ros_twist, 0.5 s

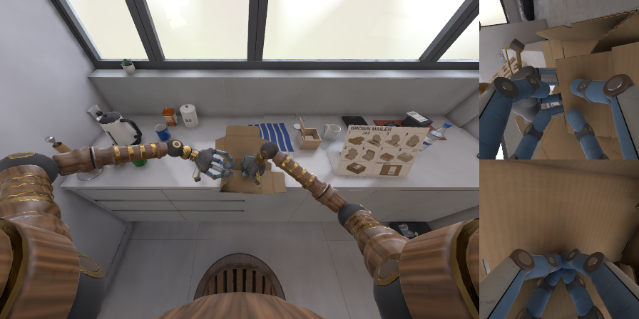R 639 -36 20, 15 35 -92, 64 67 36, 0, tips 0 -6 175, 9 3 179, 0 13 180, -9 4 177. L 593 58 136, -4 -85 -53, -56 46 -69, 45, tips 0 35 181, 30 0 179, 0 -30 179, -30 0 179. Base. Head 0 52. Camera 112 1 827, 62 0 -79, 0 -100 0

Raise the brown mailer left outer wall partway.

right_twist: {linear: {x: -0.007, y: 0.003, z: -0.026}, angular: {x: -0.01, y: 0.02, z: 0.01}}
right_gripper: {position: 0.000}
right_thumb: {thumb_x: 0.000, thumb_y: 0.000, thumb_z: 0.000}
right_index: {index_x: 0.000, index_y: 0.000, index_z: 0.000}
right_middle: {middle_x: 0.000, middle_y: 0.000, middle_z: 0.000}
right_ring: {ring_x: 0.000, ring_y: 0.000, ring_z: 0.000}
left_twist: {linear: {x: -0.002, y: -0.014, z: -0.009}, angular: {x: 0.06, y: 0.04, z: 0.04}}
left_gripper: {position: 0.039}
left_thumb: {thumb_x: 0.000, thumb_y: -0.009, thumb_z: -0.004}
left_index: {index_x: -0.002, index_y: 0.000, index_z: 0.000}
left_middle: {middle_x: 0.000, middle_y: 0.002, middle_z: -0.001}
left_ring: {ring_x: 0.000, ring_y: 0.000, ring_z: 0.000}
cmd_vel: {linear: {x: 0.000, y: 0.000}, angular: {z: 0.000}}
head: {pan: 0.00, tilt: 0.00}
